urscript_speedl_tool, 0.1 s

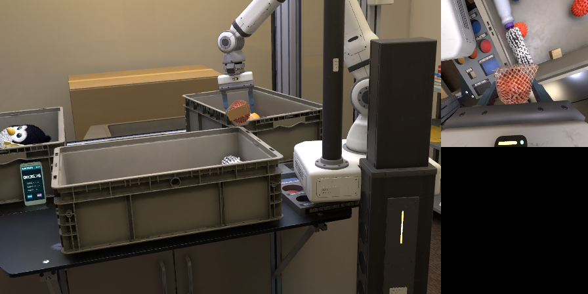R 46 369 1658, 9 99 -9, -100 9 4, 68. Base. Camera 626, -1 28 96, 100 5 0

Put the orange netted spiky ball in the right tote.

speedl(in_tool([-0.235, -0.073, -0.008, 0.08, -0.11, 0.20]), a=5)
rq_move(120)
set_base([0.000, 0.000, 0.00])
